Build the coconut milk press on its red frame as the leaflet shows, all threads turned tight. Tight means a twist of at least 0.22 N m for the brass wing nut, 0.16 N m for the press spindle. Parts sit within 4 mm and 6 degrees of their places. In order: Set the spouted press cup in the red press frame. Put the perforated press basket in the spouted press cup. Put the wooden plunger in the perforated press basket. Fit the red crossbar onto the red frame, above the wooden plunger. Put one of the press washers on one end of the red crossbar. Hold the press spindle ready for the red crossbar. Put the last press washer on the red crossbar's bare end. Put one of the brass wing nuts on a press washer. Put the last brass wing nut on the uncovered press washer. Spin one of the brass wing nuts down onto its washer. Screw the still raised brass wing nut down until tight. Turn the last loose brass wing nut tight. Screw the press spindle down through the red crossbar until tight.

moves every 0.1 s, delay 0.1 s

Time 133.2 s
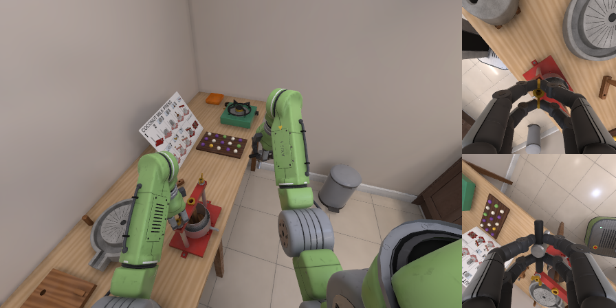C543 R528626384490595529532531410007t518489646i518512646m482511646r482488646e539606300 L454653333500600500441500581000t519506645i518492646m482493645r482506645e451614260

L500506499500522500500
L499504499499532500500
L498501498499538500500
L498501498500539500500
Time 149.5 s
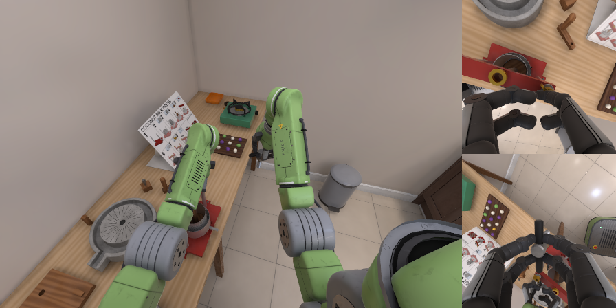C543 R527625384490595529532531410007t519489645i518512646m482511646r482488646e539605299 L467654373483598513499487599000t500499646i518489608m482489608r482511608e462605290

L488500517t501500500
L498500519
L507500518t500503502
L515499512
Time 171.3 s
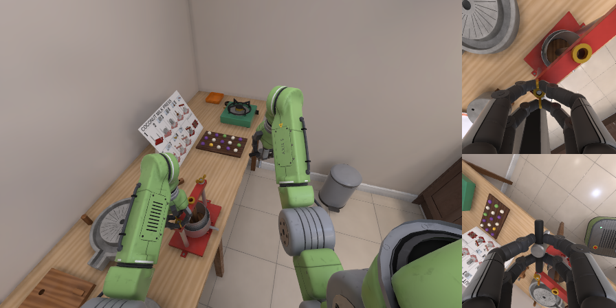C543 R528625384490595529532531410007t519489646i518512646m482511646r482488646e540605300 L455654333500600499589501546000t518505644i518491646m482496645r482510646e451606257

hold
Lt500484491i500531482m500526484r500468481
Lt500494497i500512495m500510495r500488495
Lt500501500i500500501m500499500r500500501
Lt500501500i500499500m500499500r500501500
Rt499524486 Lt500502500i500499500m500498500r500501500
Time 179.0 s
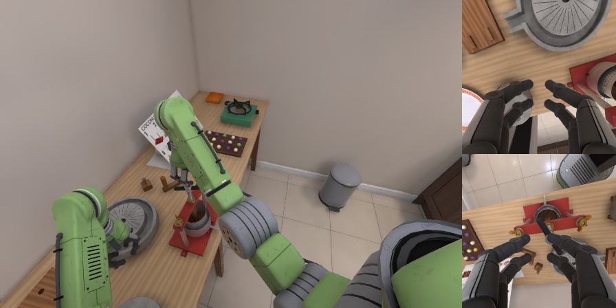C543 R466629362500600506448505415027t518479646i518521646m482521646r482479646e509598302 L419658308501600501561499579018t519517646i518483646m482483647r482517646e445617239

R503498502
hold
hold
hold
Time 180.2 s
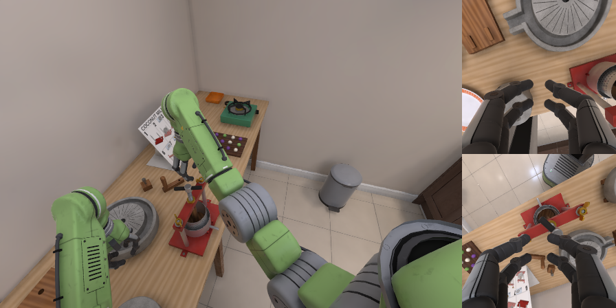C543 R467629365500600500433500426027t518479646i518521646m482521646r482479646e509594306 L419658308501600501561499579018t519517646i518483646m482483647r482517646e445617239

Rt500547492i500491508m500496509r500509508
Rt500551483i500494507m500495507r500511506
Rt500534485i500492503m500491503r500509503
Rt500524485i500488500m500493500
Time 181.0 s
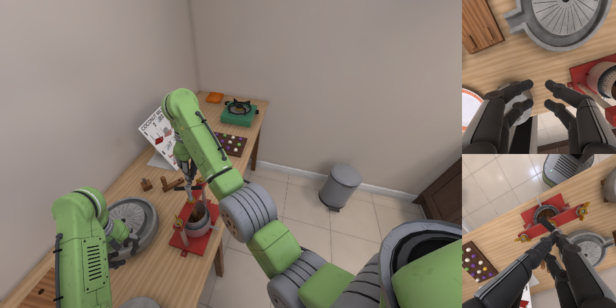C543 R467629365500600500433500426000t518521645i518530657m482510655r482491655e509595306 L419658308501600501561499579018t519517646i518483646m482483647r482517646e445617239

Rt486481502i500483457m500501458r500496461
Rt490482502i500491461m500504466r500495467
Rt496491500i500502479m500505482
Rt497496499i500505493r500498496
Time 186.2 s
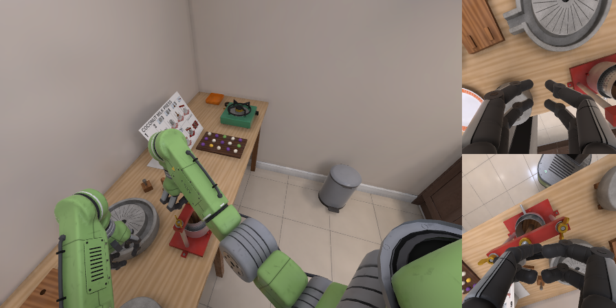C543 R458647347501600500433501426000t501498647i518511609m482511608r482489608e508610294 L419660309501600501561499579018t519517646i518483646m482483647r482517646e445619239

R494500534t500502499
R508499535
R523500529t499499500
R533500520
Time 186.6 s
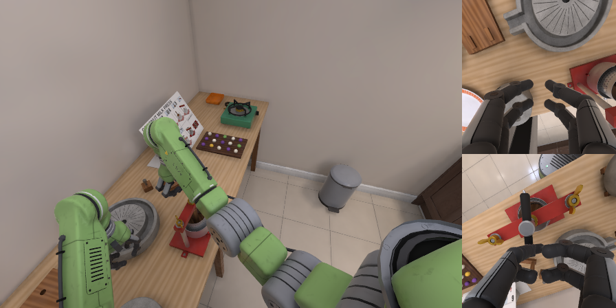C543 R454647361501600500433500426000t501503646i518511609m482511608r482489608e502606304 L419660308501600501561499579018t519517646i518483646m482483647r482517646e445619239

R538501505t499497501
R538501490t500497501
R530501476t500497502
R518500467
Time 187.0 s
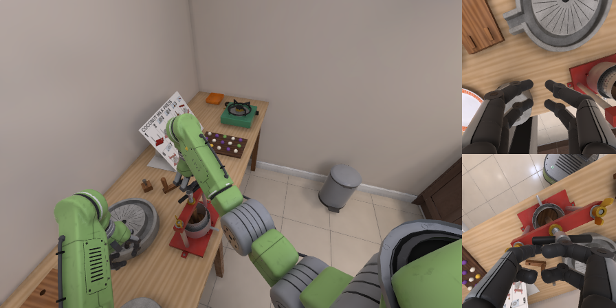C543 R468647364500600501433500426000t500501646i518511609m482511608r482489608e511609303 L419660308501600501561499579018t519517646i518483646m482483647r482517646e445619238

R503501463t500498501
R489501464
R476501473t501501500
R467502483t501502499
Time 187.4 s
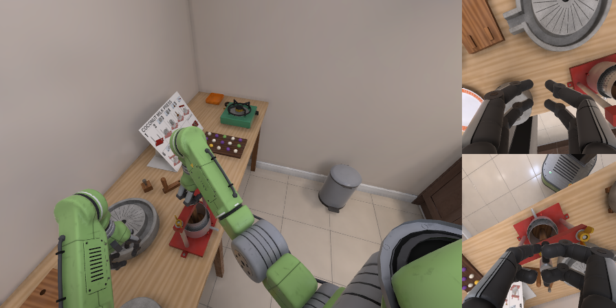C543 R470648350500600501433501426000t499497648i518511609m482511608r482489608e515612292 L419660308501600501561499579018t519517646i518483646m482483647r482517646e444619239

R464501499t501503499
R466500513t500503499
R476500525t500503499
R488500533
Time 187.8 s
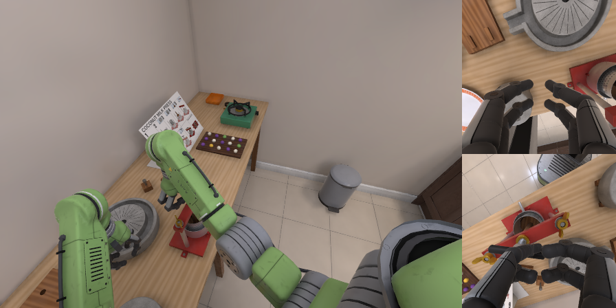C543 R456649349501600500433501426000t501499647i518511609m482511608r482489608e506611296 L419660309501600501561499579018t519517646i518483646m482483647r482517646e445619239

R504499535
R519500532
R531500522t499498500
R538500511
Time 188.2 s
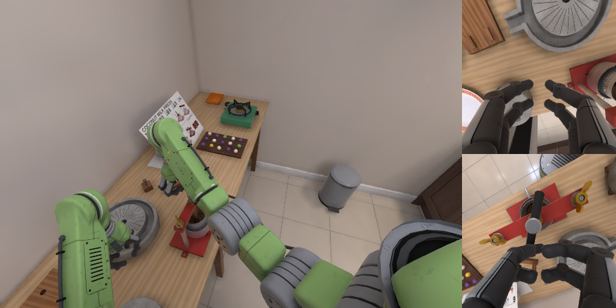C543 R456649363501600500433500426000t501503646i518511609m482511608r482489608e503608305 L419660308501600501561499579018t519517646i518483646m482483647r482517646e445619238

R537501495t499497501
R533501480t500497501
R522501469
R509501463t500498501
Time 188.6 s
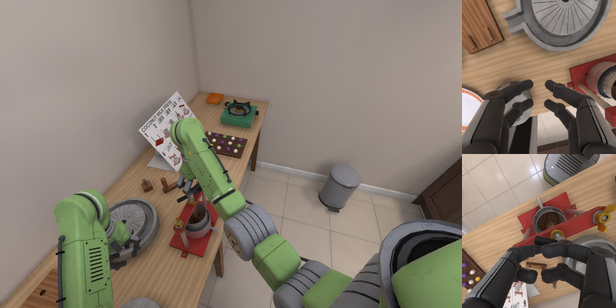C543 R470649362500600501433500426000t500500646i518511609m482511608r482489608e512612301 L419660308501600501561499579018t519517646i518483646m482483647r482517646e445619238

R492501464
R482501469
R486501482t501502500
hold
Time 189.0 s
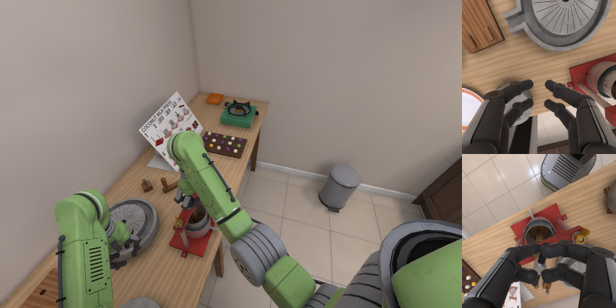C543 R469650348500600501433501426000t499497648i518511609m482511608r482489608e514615292 L419660308501600501561499579018t519517646i518483646m482483647r482517646e444619239

R500499499t501502499
R501499499t500502499
Rt500502499
Rt500502499
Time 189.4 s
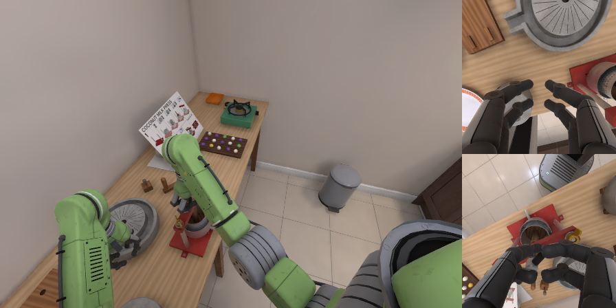C543 R468650346500600501433501426000t501499647i518511609m482511608r482489608e514615291 L419660308501600501561499579018t519517646i518483646m482483647r482517646e445619239

Rt500502499
R500498498
hold
hold
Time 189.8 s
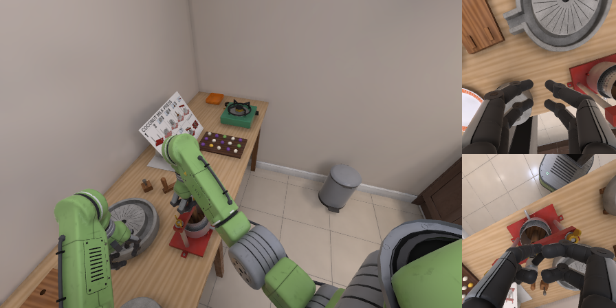C543 R467650346500600501433500426000t500500647i518511609m482511608r482489608e514615291 L419660308501600501561499579018t519517646i518483646m482483647r482517646e445619239

hold
R485500498
R469500499e480493509
R465500510t499501500e477486514
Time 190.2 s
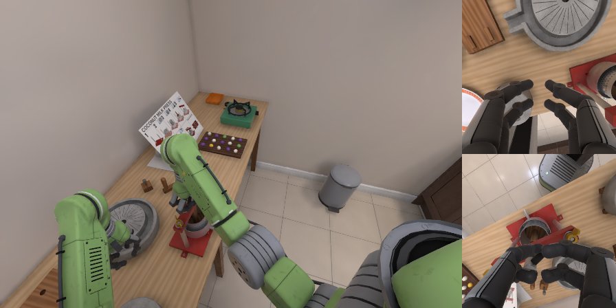C543 R465650346500600500433500426000t501500647i518511609m482511608r482489608e512614291 L419660308501600501561499579018t519517646i518483646m482483647r482517646e444619239

R471500521e478482520
R484500531e484483523
R497500535e491488525 Le500499501
R511500531t500499500
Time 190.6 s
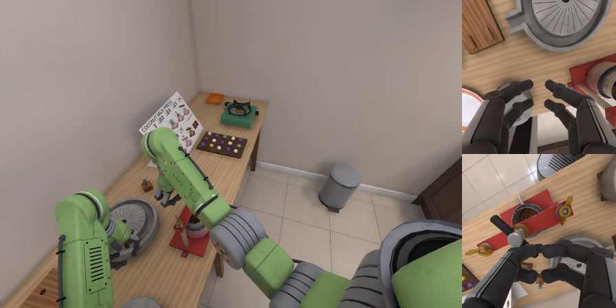C543 R453650354501600500433501426000t500502646i518511609m482511608r482489608e504607300 L419660309501600501561499579018t519517646i518483646m482483647r482517646e445619239

R520500523t500498500
R522500514t500497501
R520500506
R518500501t500496501
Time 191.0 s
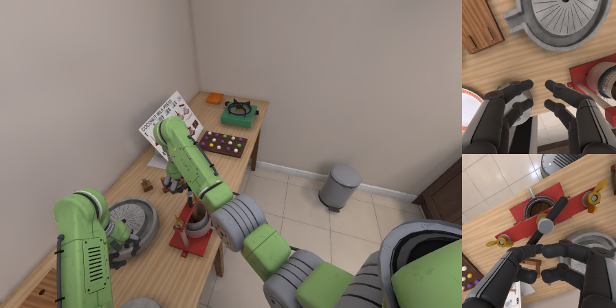C543 R458650365500600500433500426000t500502646i518511609m482511608r482489608e505605305 L419659308501600501561499579018t519517646i518483646m482483647r482517646e445618238

R516500500
R514500498t500497501
R513501496t500496502
R513501495
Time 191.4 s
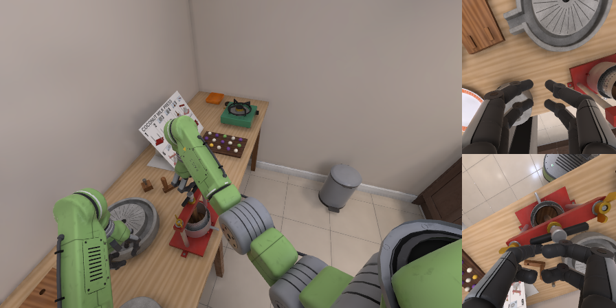C543 R465650365500600501433500426000t500502645i518511609m482511608r482489608e509606304 L419659308501600501561499579018t519517646i518483646m482483647r482517646e445618239

R512501495t500495503
R510501496
Rt500494503
hold
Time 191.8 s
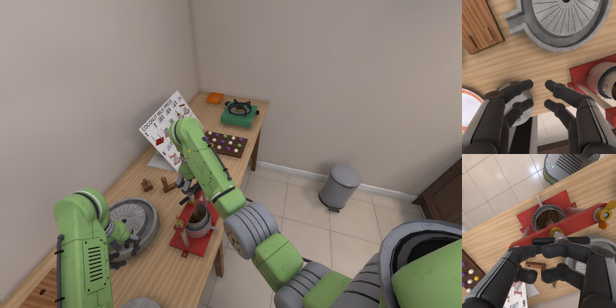C543 R468649364500600501433500426000t499502646i518511609m482511608r482489608e512608302 L419659308501600501561499579018t519517646i518483646m482483647r482517646e446618238

Rt501493503
R504502498
R501502500t501492503
R497501502
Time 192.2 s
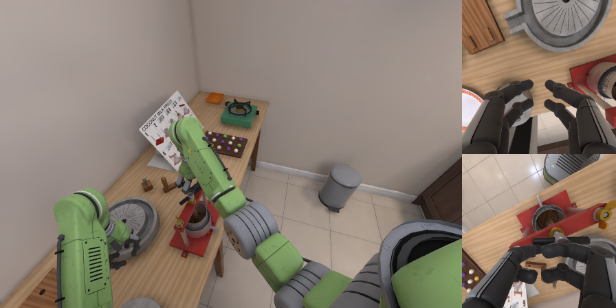C543 R468649364500600501433500426000t499502646i518511609m482511608r482489608e512607302 L419659308501600501561499579018t519517646i518483646m482483647r482517646e446618238

R494495503t501492503
R493487502t501496502
R498476501t501502500
R506470499t500505498
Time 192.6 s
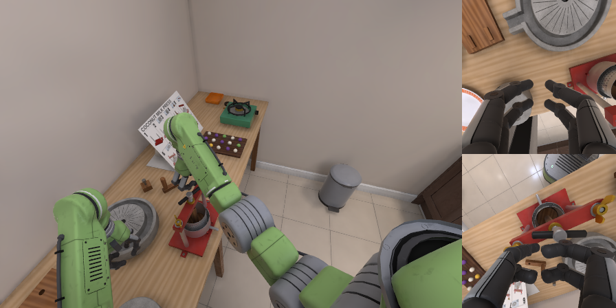C543 R465646365500600500433500426002t500494649i518511609m482511608r482489608e508605304 L419659308501600501561499579018t519517646i518483646m482483647r482517646e445618238

R525476499t500505498e514481496 Le500501501
R543486499
R554494499
R559500500
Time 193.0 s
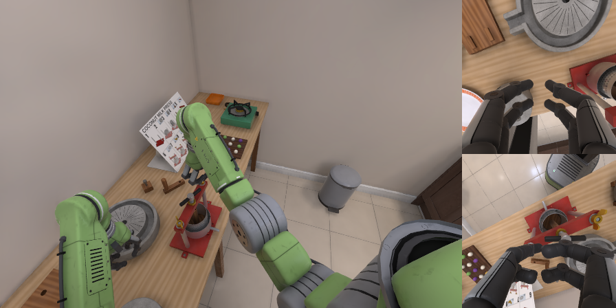C543 R478639365500600501433500426000t501499647i518511609m482511608r482489608e515600303 L419661308501600501561499579018t519517646i518483646m482483647r482517646e445620239

R555500501
R546500501
R527500500
hold
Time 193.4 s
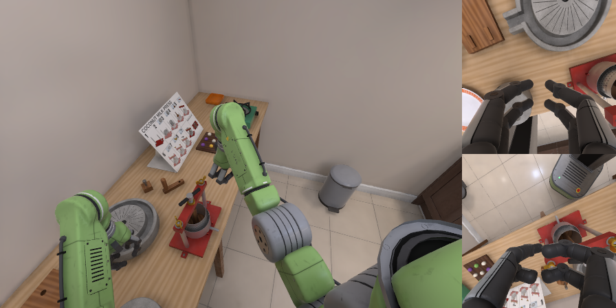C543 R498639366499600501433500426000t501499647i518511609m482511608r482489608e525601298 L419661308501600501561499579018t519517646i518483646m482483647r482517646e444620239

hold
hold
hold
hold
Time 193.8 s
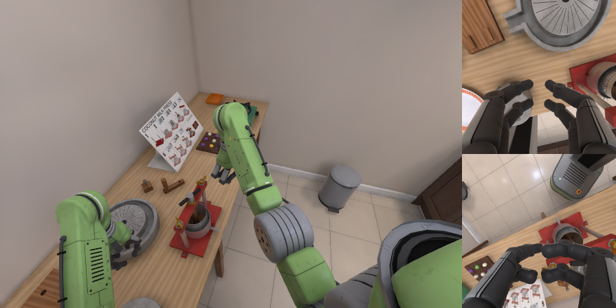C543 R499639366500600500433500426000t501499647i518511609m482511608r482489608e527601298 L419661308501600501561499579018t519517646i518483646m482483647r482517646e445620239

Rt500497501i500501504m500501504r500499504
Rt505479506i500509521m500510521r500490521
Rt510455507i500533537m500533537r500467537
Rt515439500i500549533m500550533r500450534
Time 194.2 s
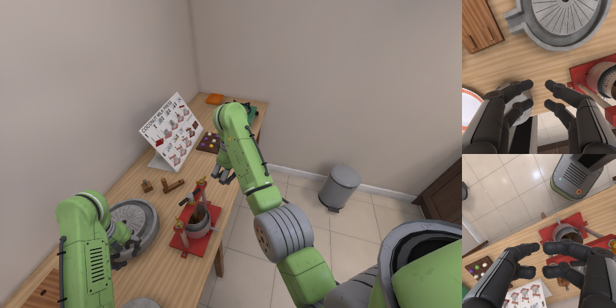C543 R499639366500600500433500426012t503488651i518516622m482515622r482485621e526601298 L419661308501600501561499579018t519517646i518483646m482483647r482517646e445620239

Rt513448493i500552516m500552517r500448517
Rt507469492
Rt504487495i500517498m500517498r500484498
hold
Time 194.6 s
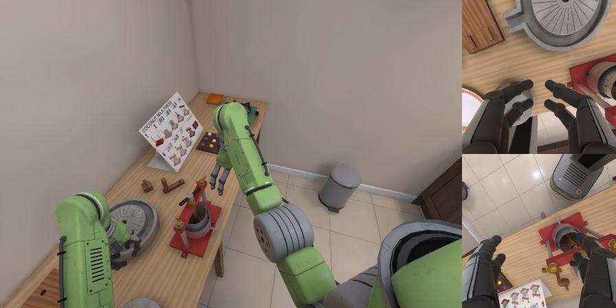C543 R499639366500600500433500426126t517429647i518571647m482571647r482430647e527601298 L419661308501600501561499579018t519517646i518483646m482483647r482517646e445620239

Ri500502500
Rr500499500
hold
hold
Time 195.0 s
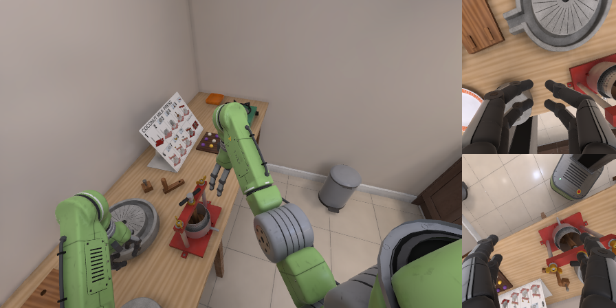C543 R499639366500600500433500426126t519426646i518574647m482574646r482426646e526601298 L419661308501600501561499579018t519517646i518483646m482483647r482517646e445620239

hold
hold
hold
hold
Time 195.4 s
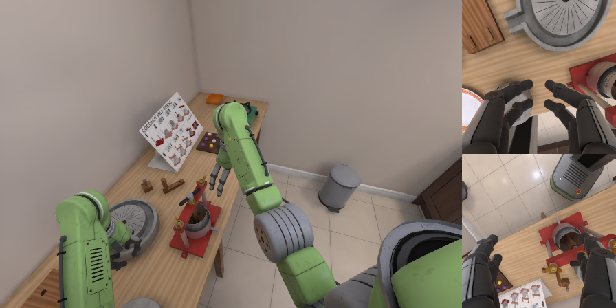C543 R499639366500600500433500426126t519426646i518574647m482574646r482426647e527601298 L419661308501600501561499579018t519517646i518483646m482483647r482517646e445620239

done
